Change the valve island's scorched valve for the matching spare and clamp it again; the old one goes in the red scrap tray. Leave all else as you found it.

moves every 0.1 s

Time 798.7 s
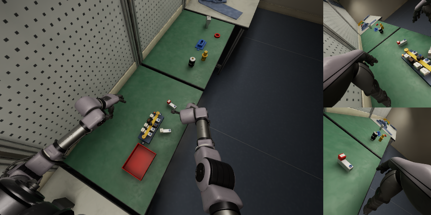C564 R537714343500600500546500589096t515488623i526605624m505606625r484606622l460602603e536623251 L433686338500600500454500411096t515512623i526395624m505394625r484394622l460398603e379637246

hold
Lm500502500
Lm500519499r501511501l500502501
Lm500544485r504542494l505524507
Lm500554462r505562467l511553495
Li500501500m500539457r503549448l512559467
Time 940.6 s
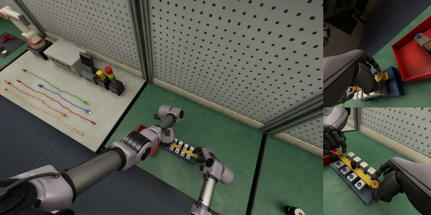C564 R555730278464593499516508598016t512524624i522567625m505543566r489540558l473539554e527658191 L513730299527596488520507598016t515475624i522433625m505456565r488459557l472461553e479637273

R500499500500488497500i500501500m500500506r500499506l500499504 L501499500501488503500i500499500m500500506r500501506l500501504
R499497501501474494500t502500500i500502500m500500506r500500506l500499504 L501500499502474507500m500500506l500501505
R499496502503460490500m500500504l500500503 L501501498501460511500m500500505r500500505l500501504
R497497502506451488500r500500502l500500502 L501501499500452513500i500499500
R497498502509446489500m500500501 L501500501498447514500m500500502r500500502
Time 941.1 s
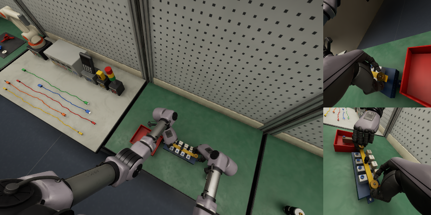C564 R555729278484598488457504590017t514524624i522569625m505543573r489540565l473538559e533657198 L513730299513599502459503591018t515476624i522432625m505457573r489460565l473463559e471648260

R496500501510446490500m500500501r500500501 L502499502495446513500r500500501l500500501
R497501500512445492500 L501499503492445512500m500500501
R496502500513446495500 L499499503490446510500
R498501499514447498500 L498499503489447508500
R499500498515445501500i500501500 L498499503487446507500t500499500i500499500
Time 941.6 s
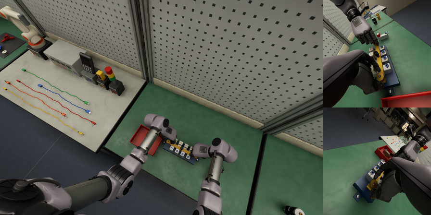C564 R554730278499600506401498513017t515524624i522569625m505543574r489540566l473538559e540652212 L513730300496599488401498516018t515476624i522431625m505457574r489460566l473463559e462655245

R500500497514446504500t501503500i500497500 L497500503486446504500t501496500i500503500
R501500498513446506500t501504500 L497502501486446501500t501495500
R501500499510453507500i499496500 L496503500488453498500t500496500i499504500
R501500500507461507500t500498500i500496500 L498504500490462497500t500496500i500504500
R501500500504475505500i500496500 L499504501494475497500t500496500i500499500
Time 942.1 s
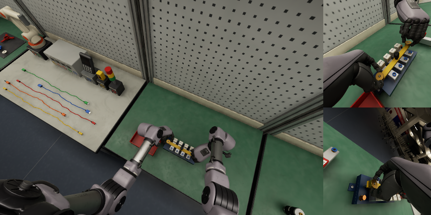C564 R554730278477596516425493435013t515526624i522564625m505543574r489540566l473538559e548641231 L512730300515594469421493439012t515472625i522435625m505457574r489460566l473463559e456657233

R500500500500499500500i500496500 L501502500500500500500t501496499i500503499
R500500500496522495500t500504500i500497499 L503501499505522502500t501490497i499509497m500500497r500500497l500500498
R499500500492539492500t500510498i499491497m500500498r500500498l500500498 L505500499510538503500t502485495i499515495
R499500502489548492500t501515496i499487495m500500497r500500497 L505499499513547502500i499513496m500500497r500500497l500500497
R499500503487553494500i499486495m500500497r500500497l500500497 L504499498514553499500m500500497r500500497
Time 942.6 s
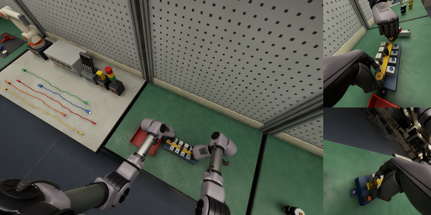C564 R554730278495599512401497484010t514528623i522562625m505543572r489540564l473538558e544648220 L513731300498598480401495487010t515471624i522437625m505457571r489460562l473462557e459656239

R500500503487553497500t503514496i499486495m500500497r500500497 L504499497514554496500t502485496m500500497l500500498
R501500503486555500500t503512497i499488496m500500497r500500497l500500498 L502499497513555493500m500500497r500500497l500500498
R502500502486555502500t504514497i499487496m500500497r500500497l500500498 L502499497511555491500m500500497r500499497l500500498
R503500501487554505500m500500497r500500497l500500498 L501499498509554489500
R504501500488554507500i499487495m500500497r500501497l500501498 L500499498508554488500m500500497r500499498l500499498
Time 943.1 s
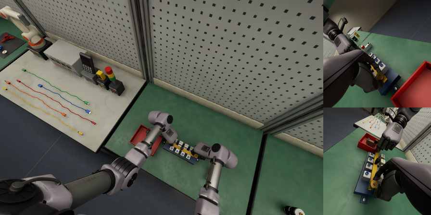C564 R555730278492599490433502574010t513528624i522562625m505543567r489540559l473538554e537655206 L513731300505600502434502575010t515471624i522437625m505457566r488459558l473462554e466652252

R504501499489555510500m500500497l500501498 L499499498505555486500
R504501498491555512500t504512497i499489496 L499500499502555485500t500487496i499510497r500499499
R503501497495547511500t502505499i500495499m500500501 L499500500499547487500t500494499i500504499m500500501
R502501496497539510500t501500500i500500501r500499501l500499501 L499500500498539490500t499500500i500500499r500501501l500501501
R501501497498528507500t501499500i500501500 L500500500498528493500t499501500i500500499r500501501
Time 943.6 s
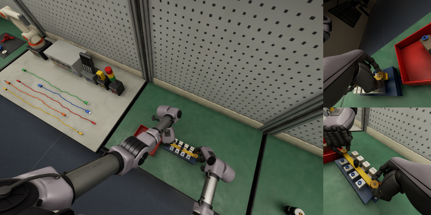C564 R555730278465594497510507599012t513527624i522564626m505543566r488540558l473538553e529658193 L513730299527596490513507599012t515472624i522435625m505457565r488459557l473462553e476641269

R501501499499513503500t501499500 L500499500499513497500i500500499
Rt500499500i500500499 L499499500500504500500t500501500i500500501
Rt500498500i500501500 Lt500502500i500499501
Rt500497500i500503500
R499499500501492498500t500498500i500502500 L501500500501492502500
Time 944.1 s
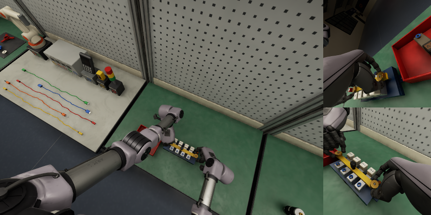C564 R555730277464593498516508598016t513524624i522566625m505543566r489540558l473538554e528658191 L513730299527596488519507598015t515474624i522434625m505457565r488459558l473463554e479637273

R498497500501478494500t501500500i500502500m500500503r500500502l500500502 L501500499502478506500t500502500i500499500m500500504r500501503l500500503
R499496501502464491500i500502500m500500505r500500505l500500504 L501501498501464510500m500500505r500501504
R498497502505454489500t501500500m500500506r500500505l500500504 L501500499500454512500i500499500m500500505r500501505l500500503
R498498503508448488500t501500500r500500505l500500503 L502500501499449513500i500499500m500500504r500500504l500500503
R496500501510445489500i500501500m500500503l500500502 L501500501496446514500i500499500m500500503r500500503
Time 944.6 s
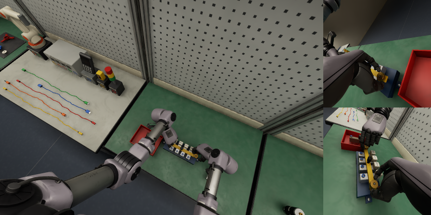C564 R555729278488599489444503583016t514524624i522568625m505543573r489540565l473538558e534656200 L513730299509600503446502584017t515476624i522432625m505457572r489460564l473463558e469649257

R496501501512445492500 L501500502493445513500i500499500m500500502r500500502l500500502
R497501500513446494500 L500499503491447511500r500500502
R498501499514445497500 L499499503489446509500m500500501
R498501498514445500500 L498499504488446507500
R500500498514446502500 L497500503486446504500
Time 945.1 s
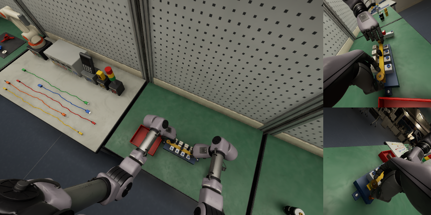C564 R554730278497600509400497499017t514524624i522569625m505543574r489540566l473538559e541651214 L513730301496599484400497503017t515476624i522431625m505457574r489460566l473463559e461655244

R500500498513447505500 L496501501486447501500
R501500499511450507500t501502500i500498500 L496503501487450499500t500497500i500503500
R502500500508460507500t501504500i500496500 L498503501490460498500t500495500i499504500
R502500500506468506500 L499504500492468497500t500495500i499504500
R501500499503480504500t500503500i500496500 L499503499495481498500t500496500i499505500
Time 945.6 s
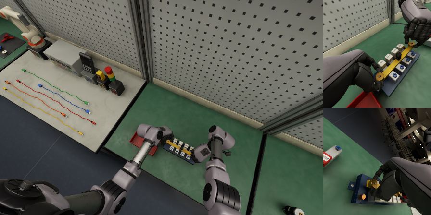C564 R554730278475596516429493430012t515527624i522566626m505543574r489540566l473538559e549639233 L512731300518593469425492434012t514472624i522435626m505457574r489460566l473463559e455657231

Rt500500501i500495500 L500502499498492499500t501500500i500505500
R500500500t500501500i500498500 Lt501494498i499506498
Rt500510497i499490496m500500498r500500499l500500499 L500501499500500500500t502484495i499513495m500500497r500500497l500500498
R500500500500501500500t502519494i499483493m500500497r500500497l500500497 Lt503476492i499520491
R500500500499510498500t502522493i498480492m500500497 L501500500502509501500m500500497r500500497l500500497
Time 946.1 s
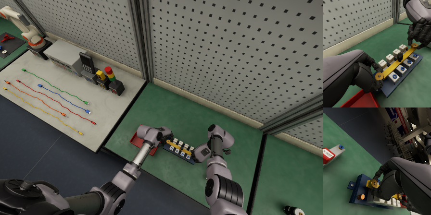C564 R554730278474595516430493429009t515529624i522563625m505543572r489540564l473538557e551636236 L512731300519593469426492433009t513471624i522437625m505457571r489460563l473463558e455657230

R499499500497521495500m500500497r500500497l500500498 L502499500505521503500m500500497r500500497
R499499501495527494500t503521493i498480492m500500497r500500497l500500498 L503499500507528503500i498520492m500500497r500500497l500500498
R499499501494528495500t505521493m500500497l500500498 L503499500507529502500m500500497r500500497l500500498
R499499502496523497500t507522493m500500497r500500497l500500498 L502499500506523501500
R499499501497516498500 L501500500504515500500t503477492m500500497r500499497l500499498
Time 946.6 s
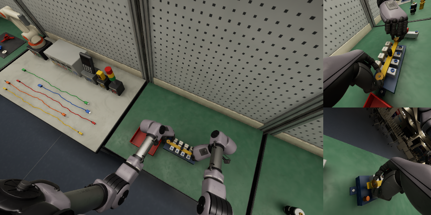C564 R554730278490598515406495466008t512529624i522562625m505543567r489540559l473538554e545647223 L513731300503597475405495469010t515471624i522438625m505457567r489460559l473463554e458657238

R500500500500499500500m500500497r500501497l500501498 L500500500500499500500
Lm500500497r500499498l500499498
hold
Rm500501498r500501499l500501499 Lm500499498r500499499l500499498
hold
R500500500500501500500
R500500500498509499500t507522492m500501499r500501499l500501499
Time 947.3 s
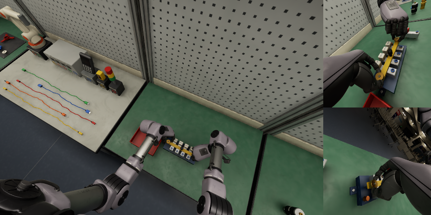C564 R554730278489598515407495463009t513529624i522562625m505544563r488542556l472539552e545647223 L513731300504597475406494466010t515471624i522438625m505456563r488458556l472461551e458657237

R500500501496520497500
R499500501494527497500
R500500501494530497500
R500500501493529498500
R500500501492530499500
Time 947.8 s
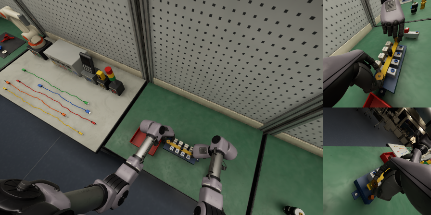C564 R554730278499600508400498507009t512529624i522562625m505545562r488543555l472540551e541651214 L513731300504597474406494466010t515471624i522438625m505456563r488458556l472461551e458657237

R500500501494524500500
R500500500496516500500
R500500500501496500500t509522493
hold
hold
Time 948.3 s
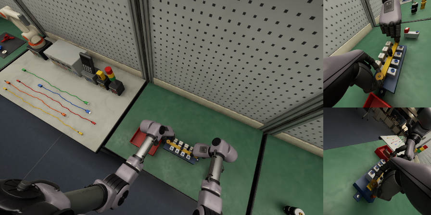C564 R554730278500600504403499522009t513529624i522562625m505545562r488543555l472540551e540652212 L513731300503597475406494466010t515471624i522438625m505456563r488458556l472461551e458657237

hold
L500500500
Rt507516495i499486495 Lt501484495i499514495r500499500l500499500
R500500499499501500500t502505499i500496499 Lt501495499i500504499r500499500l500499500
Rt500499500i500501500 L500500500500499500500t500501500i500499500r500501500l500501500
R500500499500501499500 Lr500501500l500501500
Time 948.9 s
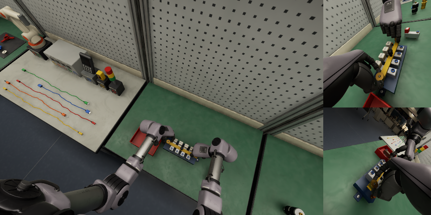C564 R554730278500600503403499523011t512528624i522563625m505545562r488543555l472540551e540652212 L513731300504597475406494465012t515473624i522436625m505456563r488457556l472460551e458657237

Rt501499500
Ri500501500 L499498500t500501500i500499500
R500497501t501497500i500503500 L498494500t500503500i500497500
R500487500 L498485499
R501478500500501500500 L498477500
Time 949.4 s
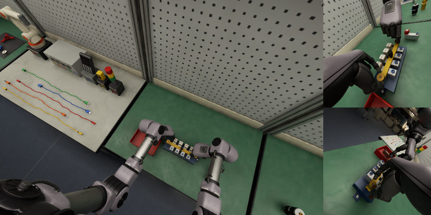C564 R554727278500600503403500523017t513524624i522567625m505545562r488543555l472540551e539653211 L512726300504597475407494465017t515476624i522433625m505456563r488458556l472461551e457657236

R502473497500503500500t501499500i500501500m500499505r500498505l500498504 L497473500500501500500m500501503r500501503l500501502
R505473492499507501500t501498500i500503500m500498507r500499505l500499504 L491474500502503500500t500502500i500498500m500500506r500501505l500501505
R512476481499517501500t502495500i501507500m500498507r500500506l500499505 L477476499505505500500t500505500i500494500m500500506r500501505l500502505
R520478470499526501500t501492500i501509500m500500506r500499506l500499504 L464477499508507501500t500508500i501491500m500500506r500501506l500501505
R524480463498532501500t501490500i501511500m500500505l500499504 L456479498509509501500t500510500i501489500m500500505l500500504
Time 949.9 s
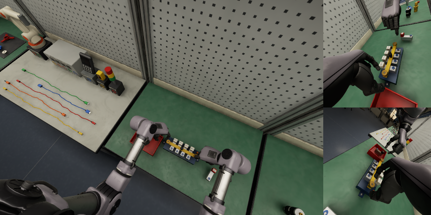C564 R560714269500600502413499550026t515518624i523575625m505543572r489541564l473538557e536657197 L501713300501599483404497472027t515482624i523425625m505456571r489460564l473463557e451658230

R526479462498534501500t500490500i501510500r500499503 L455480499509510500500t500510500i501490500m500500504r500500503
R526479463499534501500 L455480500510510500500
R523481465499531501500 L458482499509509500500r500500501
R519485472499525500500 L467485500507507500500
R512490482500517500500 L478490501505504500500
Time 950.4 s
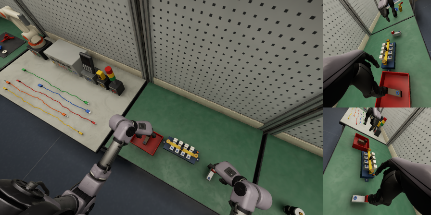C564 R572704252500600500451500587039t515510624i524583625m505543574r489540566l473538559e541658168 L480704301500600499401500487039t515490624i524417625m505456574r489460566l473462559e427658227

R507494492500509500500 L489495501502502500500
hold
R501500500
R500501500500500500500
hold
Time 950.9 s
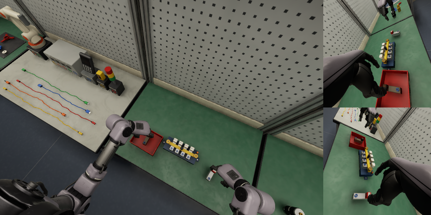C564 R573703250499600500455500589039t515509624i524583625m505543574r489540566l473538559e542657164 L478703301500600500401500488039t515490624i524417625m505456574r489460566l473462559e423657227

hold
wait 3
L499500501
hold
hold
hold
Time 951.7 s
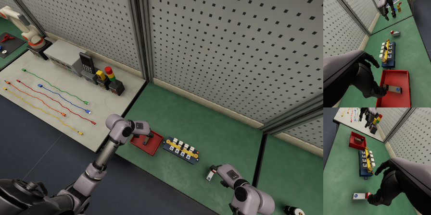C564 R573703250500600500455500589039t515509624i524583625m505543574r489540566l473538559e542657164 L478703301500600500401500488039t515490624i524417625m505456574r489460566l473462559e423657227

hold
hold
hold
hold
hold
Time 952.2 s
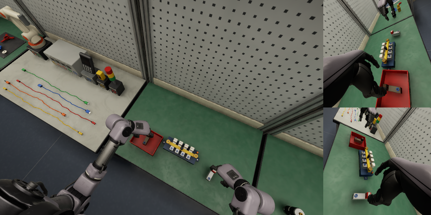C564 R573703250500600500455500589039t515509624i524583625m505543574r489540566l473538559e542657164 L478703301500600500401500488039t515490624i524417625m505456574r489460566l473462559e423657227

done
